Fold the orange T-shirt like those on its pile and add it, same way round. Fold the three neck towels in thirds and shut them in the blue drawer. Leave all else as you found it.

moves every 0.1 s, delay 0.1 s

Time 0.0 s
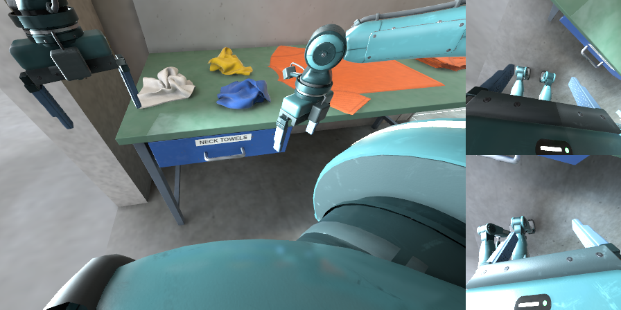C547 R540582338500600500583500555110e605510305 L438551327500600500584500555110e403508261 E466547

hold
R500499500 L500499500
R500495500e500495500 L500495500e500495500
R500489500e500489500 L500489500e500489500
R500484500e500484500 L500484500e500484500
R500480500e500481500 L500480500e500481500
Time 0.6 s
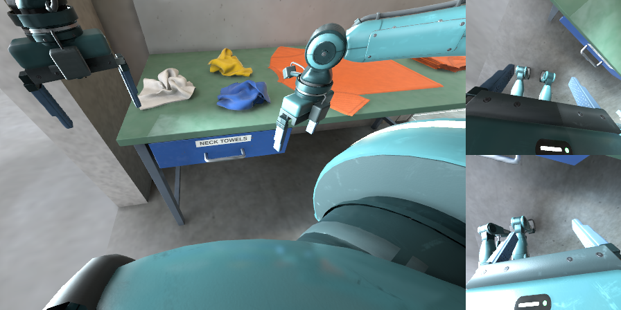C547 R540582338500600500583500555110e606510305 L438551327500600500584500555110e403508261 E466547

R500476500e500478499 L500476500e501478500
R500475500e500478499 L500476500e501478500
R500479500e500480500 L500479500e500479500
R500480500e500480500 L500479500e500479500
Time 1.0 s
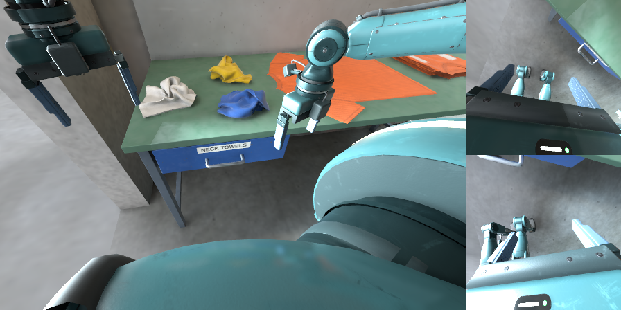C547 R540580338500600500583500555110e606508305 L438550327500600500584500555110e404507261 E466547

R500479500e500479500 L500478500e500479500
R500479500e500479500 L500479500e500479500
R500480500e500479500 L500481500e500480500
R500480500e500480500 L500480500e500480500
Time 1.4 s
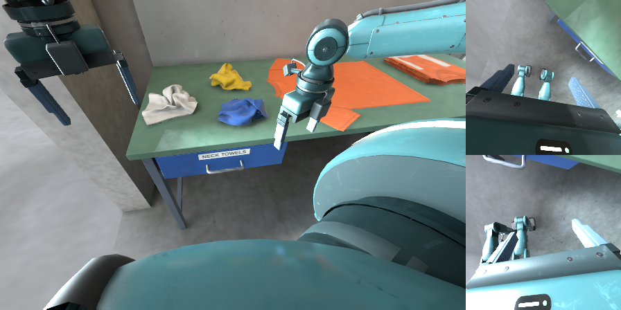C547 R540580338500600500583500555110e605509305 L438549327500600500584500555110e404508261 E466547

R500480500e500480500 L500480500e500480500
R500482500e500481500 L500481500e500481500
R500482500e500481500 L500482500e500481500
R500480500e500481500 L500480500e500480500
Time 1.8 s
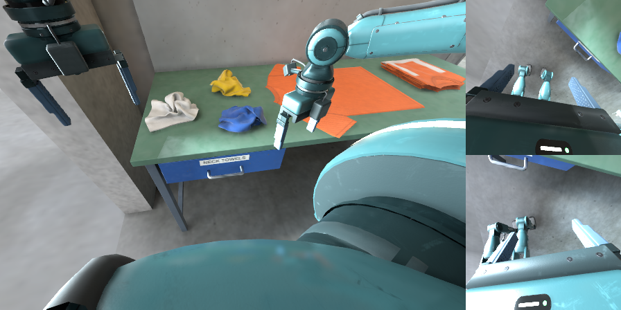C547 R540580338500600500583500555110e605508304 L438549327500600500584500555110e404507261 E466547

R500481500e500481500 L500481500e500481500
R500481500e500481500 L500481500e500481500
R500481500e500480500 L500481500e500481500
R500481500e500480500 L500481500e500481500
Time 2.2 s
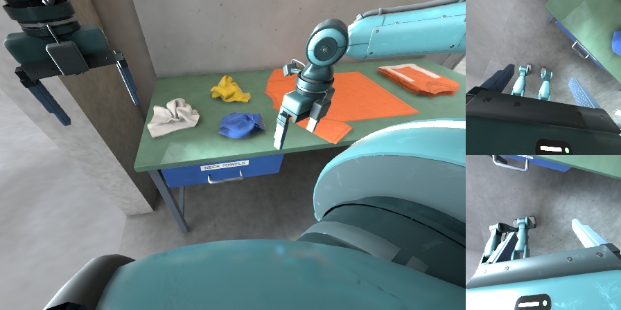C547 R540580338500600500583500555110e605508304 L438549327500600500584500555110e404507261 E466547

R500481500e500481500 L500481500e500481500
R500480500e500481500 L500481500e500481500
R500481500e500481500 L500481500e500481500
R500482500e500482500 L500482500e500481500
